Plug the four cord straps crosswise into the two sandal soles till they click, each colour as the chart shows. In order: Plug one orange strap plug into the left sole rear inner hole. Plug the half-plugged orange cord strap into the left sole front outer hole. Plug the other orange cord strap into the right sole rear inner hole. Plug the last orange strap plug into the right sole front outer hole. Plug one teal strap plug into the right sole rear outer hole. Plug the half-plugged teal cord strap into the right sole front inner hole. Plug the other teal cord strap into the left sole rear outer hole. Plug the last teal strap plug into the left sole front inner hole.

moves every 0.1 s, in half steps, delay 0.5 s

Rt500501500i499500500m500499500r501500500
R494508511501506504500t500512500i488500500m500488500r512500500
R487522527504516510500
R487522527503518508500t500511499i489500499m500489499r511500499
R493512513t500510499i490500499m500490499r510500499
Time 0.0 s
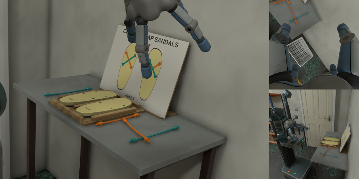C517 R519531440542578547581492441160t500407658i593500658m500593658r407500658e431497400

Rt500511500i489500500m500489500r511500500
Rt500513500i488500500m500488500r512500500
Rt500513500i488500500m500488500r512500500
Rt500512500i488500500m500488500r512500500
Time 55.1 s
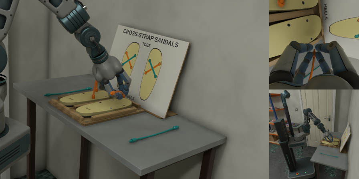C517 R494599551546581536589462473016t500482658i518500658m500517659r483500659e414499504

R469514510465438470500
R472518510465438470500
R472518510465440470500
R471516511465440473500
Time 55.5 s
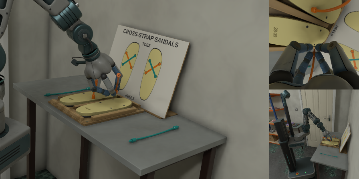C517 R486599554543583536580447526016t500482658i518500658m500517659r483500659e409498503

R474516511468444476500
R482514508475456480500
R486510503481470485500
R490504502490484493500
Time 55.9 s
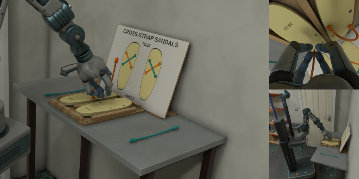C517 R479602556544583535546446570016t500482658i518500658m500517659r483500659e406499504

hold
hold
hold
hold
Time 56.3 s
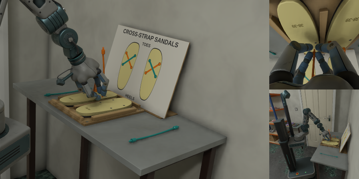C517 R474605558545582534504460591016t500482658i518500658m500517659r483500659e405500505

hold
hold
hold
R497506497
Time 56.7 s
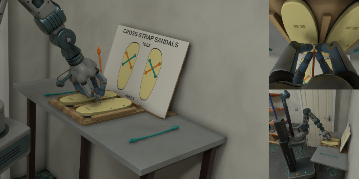C517 R473606558545583534497464593016t500482658i518500658m500517659r483500659e404500506

R495512493
R497514494
R499510499
R500506500
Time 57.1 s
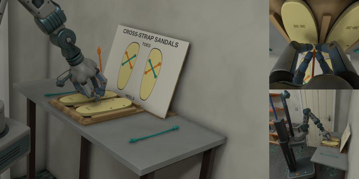C517 R473606558545583534497464593016t500482658i518500658m500517659r483500659e404500506

R500504500
hold
hold
hold
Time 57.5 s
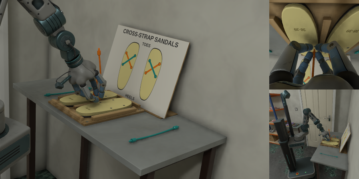C517 R472608557545583534497464593016t500482658i518500658m500517659r483500659e405500506

Rm500498499r502500499
Rm500499500r499500500
Rt500498500i502500500m500502500r498500500
Rt500495500i505500500m500503499r497500499
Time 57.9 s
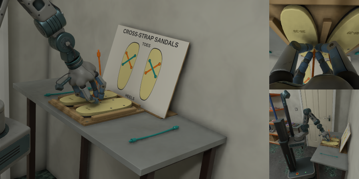C517 R472609557545583534497464593016t500482658i518500658m500517659r483500659e405500507

Rt500490500i510500500m500511499r490500499
Rt500492500i508500500m500511498r490500498
Rm500507499r494500499
Rt500499500m500501499r499500499
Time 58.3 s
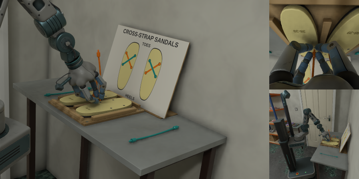C517 R472609557545583534497464593018t500482658i518500658m500519659r480500659e405500507

hold
R500498500
Rr501500500
R500496500
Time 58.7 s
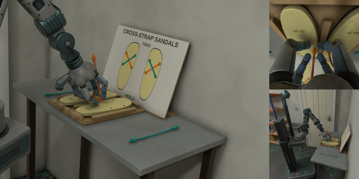C517 R472608557545583534497464593036t500473658i526500658m500528658r472500658e405500507

R500494500
R499492499
R501490501497500503500
R507486507495500512500
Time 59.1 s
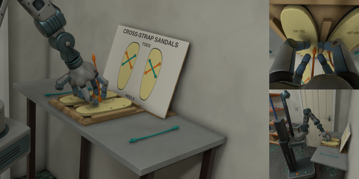C517 R472608557545583534497464593036t500473658i527500658m500528658r472500657e405500507

R513486512491500519500
R517492513488500525500
R513496512491500522500
R507498507
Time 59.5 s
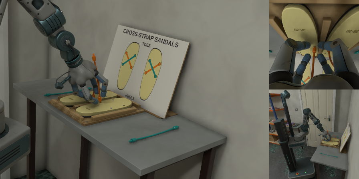C517 R472607557545583534497464593036t500473658i527500658m500528658r472500657e404500506

hold
hold
hold
hold
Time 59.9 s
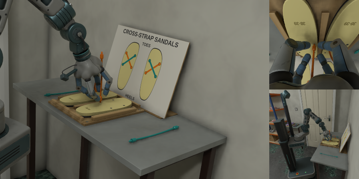C517 R474605559533590528502470595036t500473658i527500658m500528658r473500657e408500507

hold
hold
hold
hold
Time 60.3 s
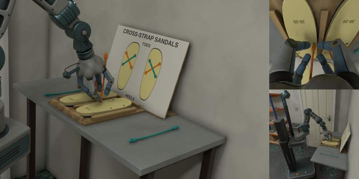C517 R475605560531591527502471596036t500473658i527500658m500528658r473500657e410500508

hold
hold
hold
hold
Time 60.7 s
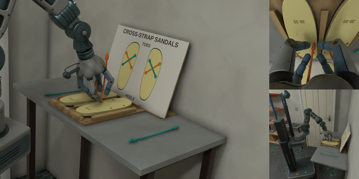C517 R475605560531591527502471596036t500473658i527500658m500528658r473500657e410500508

R503500500t500505500i495500500m500495500r505500500
R504500501
R506500503t500505500i495500500m500495500r505500500
Rt500505500i494500500m500495500r505500500
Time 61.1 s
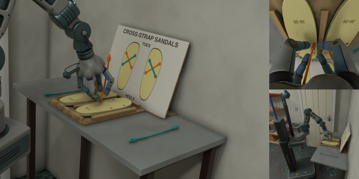C517 R475605560531591527502471596036t500473658i527500658m500528658r473500657e410500508

R503498500499500501500t500505500i495500500m500495500r505500500
R501498501496500504500t500505500i494500500m500495500r505500500
R501500501493500507500t500505500i494500500m500495500r505500500
R501500501490500510500t500505500i494500500m500495500r505500500
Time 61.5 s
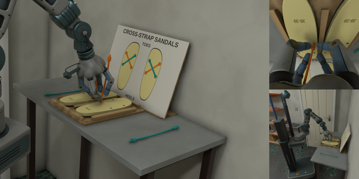C517 R475605560531591527502471596028t500477658i524500658m500524658r476500657e410500508

R500500503489500512500t500506500i494500500m500495500r505500500
R500500503489500512500t500504500m500495500r505500500
Rt500505498i493500497m500493497r507500497
Rt500501500i499500500m500497500r503500500
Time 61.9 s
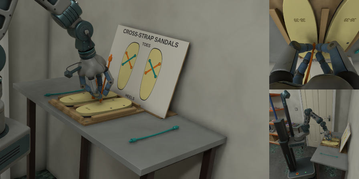C517 R476605560529592525503473596017t500483658i518500658m500519658r481500658e411500509

Rt500504498i494500497m500496498r505500497
Rt500505498i493500497m500494497r506500497
Rm500495497
Rt500504498i495500497m500497498r504500498
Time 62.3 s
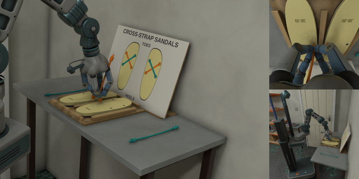C517 R476605561521596518505480598006t500488658i512500658m500513658r486500658e415501511

Rt500503499i496500498m500498499r503500499
hold
R500500500499500501500
R503502503495500506500t500509495i486500493m500487494r513500493
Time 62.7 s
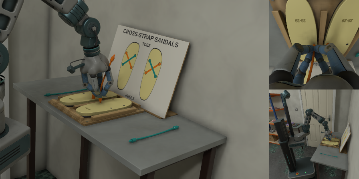C517 R476605561521596518505480598004t500489658i511500658m500512657r487500657e415502512

R506502505491500513500t500517489i474500483m500476484r525500484
R509506505489500515500t500525483i464500473m500466474r535500474
R507510504490500510500
R503514503495500506500
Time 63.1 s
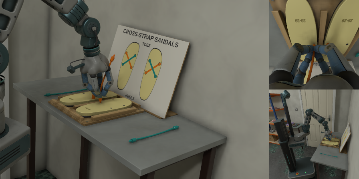C517 R476605561521596518505480598005t500489658i512500658m500512657r487500658e415502512

R499516501
R500516500t500522486i468500477m500470478r531500478
R499518499t500518489i473500482m500475483r526500483
R499522499t500504498i493500497m500494497r506500497
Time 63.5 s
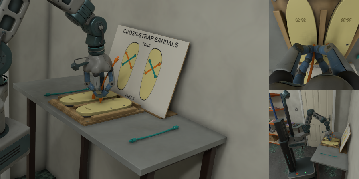C517 R477605561513598512506487599003t500490657i510500657m500511657r488500657e419503514

R499526499t500505498i492500496m500493497r507500497
R500524500
hold
R500510500
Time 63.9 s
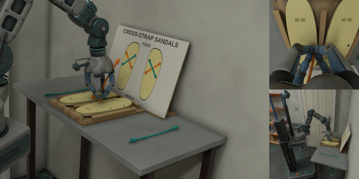C517 R477607562512599511506488599002t500490657i510500657m500511657r488500657e422504516

R500500500
R500498500
R500500500r508500496
Rt500506497i490500495m500491495r509500495
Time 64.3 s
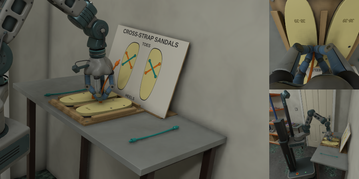C517 R477608561512599511506488599003t500489657i510500657m500512657r488500657e422504516

Rt500507496i489500494m500490494r510500494
Rt500508496i488500494m500489494r512500494
Ri486500492m500488493r513500493
Rt500509495i485500492m500486493r514500493
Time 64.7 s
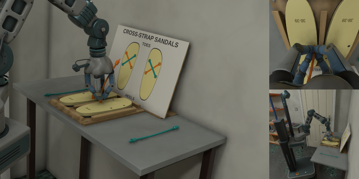C517 R477607561512599511506489599003t500489657i511500658m500512657r488500658e422504516

Rt500510495i484500491m500485492r515500492
Rt500511494i483500490m500484491r516500491
Rt500497500i503500500m500506500r494500500
hold
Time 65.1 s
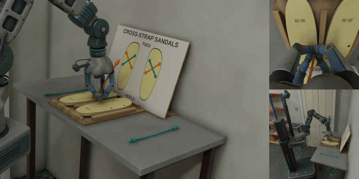C517 R477607562512599511506489599003t500489657i511500658m500512657r488500657e422504516

hold
Rm500506500r494500500
Rm500506500r494500500
Rm500507500r493500500
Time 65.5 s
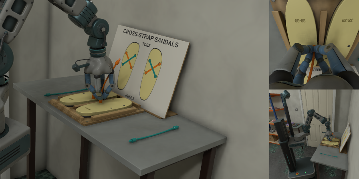C517 R477607562512599511506489599003t500489657i510500657m500512657r488500657e422504516

Rm500507500r494500500
hold
hold
hold
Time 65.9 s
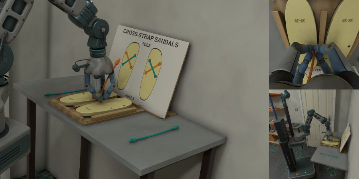C517 R477608561512599511506489599013t500486657i513500658m500518657r481500657e422504516

R480492484
R461484469500504500500
R449474467508526497500
R450472478517550497500
R454472490521564498500
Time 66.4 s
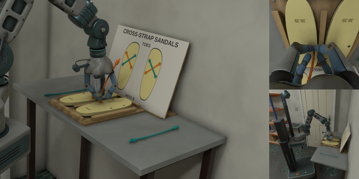C517 R477608561512599511506489599020t500486657i513500658m500526657r475500657e422504516

R462474500524570498500
R468476505528572499500
R469476507531574502500
R473476505533574503500
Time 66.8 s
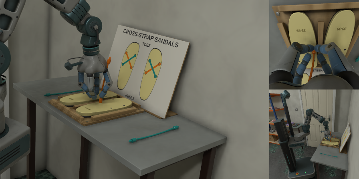C517 R470605557514598512513486598021t500486657i513500658m500526657r474500657e414501511

R479476505533572506500
R487476502534570507500
R496476502534570510500
R501476501533570511500
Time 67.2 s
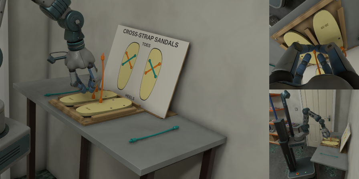C517 R462599556523595521557469576021t500486657i513500658m500526657r474500657e401498503

R506478500533570514500
R510478498535570516500
R511478497537570516500
R510476498539568514500
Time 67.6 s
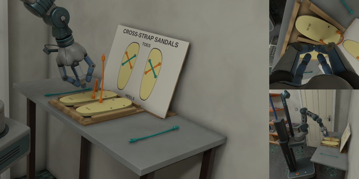C517 R457594557533590528587459528021t500486657i513500658m500526657r474500657e391497497

R508476500537568513500
R508478500539568511500
R508478500540568507500
R507478498541568503500
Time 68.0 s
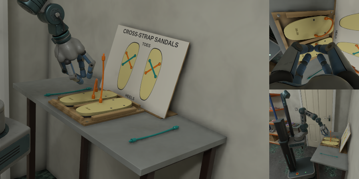C517 R459589557540586531591468472021t500486657i513500658m500526657r474500657e387497494

R507476501544566500500
R507478501547564500500
R506478503550562500500
R504478501551558498500
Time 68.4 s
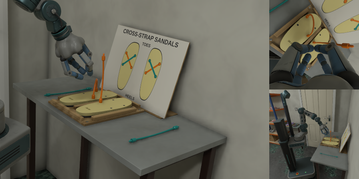C517 R461584557548581533566491425021t500486657i513500658m500526657r474500657e384497492

R506480500549552497500
R504486498538540497500
R504490501528528499500
R501494501515516498500
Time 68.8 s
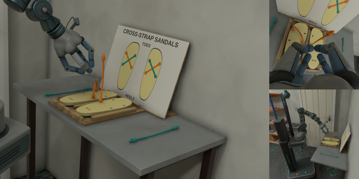C517 R463579557562572531524520405021t500486657i513500658m500526657r474500657e381497491

hold
hold
hold
R519500506
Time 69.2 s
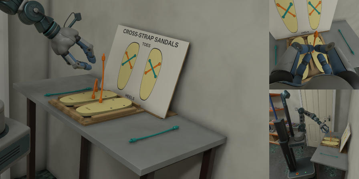C517 R464574557574561528490551415021t500486657i513500658m500526657r474500657e380497492

R534500513
R540502515
R539502514500502500500
R543500515501508499500
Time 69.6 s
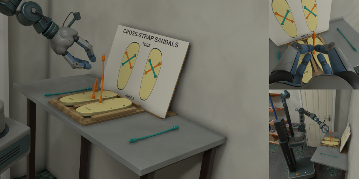C517 R464574557576559527485557420021t500486657i513500658m500526657r474500657e380497493

R550506516501514499500
R559514516501518499500e536520555
R566520514501520499500
R568530509500520497500
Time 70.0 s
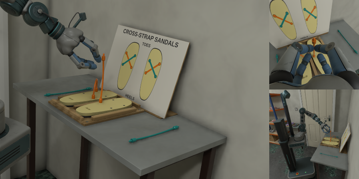C517 R470574560576559527484557419021t500486657i513500658m500526657r474500657e383497496

R568540503501522496500
R562548498501522496500
R553554492501522496500t500500501i501500500
R545560487500524497500e539556555
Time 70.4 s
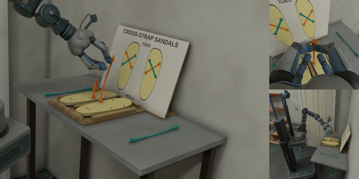C517 R480575563579558520478558421021t500486657i513500658m500526657r474500657e390500506

R536564484500524497500e523574543
R521556484500520497500i501500500e507578525
R511544485500514497500e502566515
R503526491500508497500t500500499i499500500e496538504
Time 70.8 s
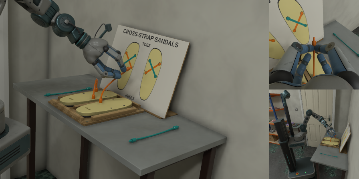C517 R494583563582557507466558426021t500486657i513500658m500526657r474500657e401506519

Ri499500500
R500500500
hold
hold
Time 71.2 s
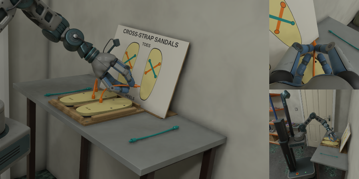C517 R502596560583555494455559433021t500486658i514500658m500526657r474500657e407520528

hold
hold
Rt500503500i498500500m500496500r504500500
R500500500500500503500
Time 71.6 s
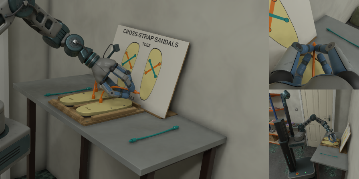C517 R503599559583554491454559434021t500486657i514500658m500526657r474500657e406525529

R500500500499498504500t500502500r504500500
R500498500499498504500m500496501r504500501
R501498499499500504500m500496500r504500500
R501498499499500504500m500496500r505500500
R501500501499498507500m500495500r506500500
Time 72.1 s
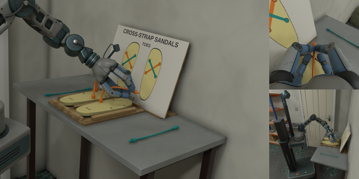C517 R503599559583555491454559434019t500487658i513500658m500525657r476500657e406525529

R500500500497496509500m500495500
R503498500496496516500m500495500r505500500
R504496498494494524500m500495500r504500500
R506494500493490534500t500505497i493500496m500495497r506500497
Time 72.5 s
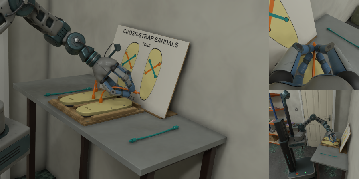C517 R503599559582557491452557433014t500487658i513500658m500520657r480500658e407524528

R503494500494486538500t500507497i490500495m500493496r507500496
R504494498494486541500r507500496
R503496497494486541500
R501498499496486540500
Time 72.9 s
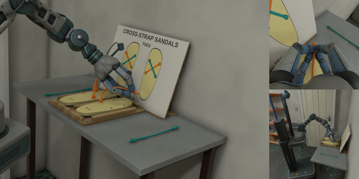C517 R503599559576564491449551431008t500487658i513500658m500515657r486500658e408522527

R499500499497486541500
R497502497499488543500
R497504497502488542500t500501500i499500500m500499501r501500501
R494504497502488542500t500503499i496500498m500498500r503500499
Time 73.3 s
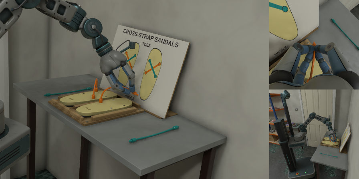C517 R503598559557582494444533424005t500488658i512500658m500512656r488500657e414517524

R494504497503486544500t500506497i491500496m500494497r507500496
R494504497504486542500t500507496i490500495m500493496r509500495
R496504496506488541500t500507497r508500496
R494504497506490535500t500506497i492500496m500495498r507500497
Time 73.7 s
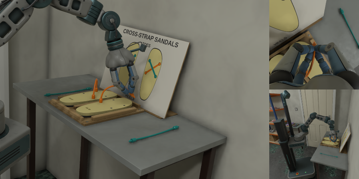C517 R502599559532595496445515418005t500488658i512500658m500512656r488500657e423516523

R497504497504492528500
R497504497502494518500
hold
Rt500505498i493500497m500497498r505500497
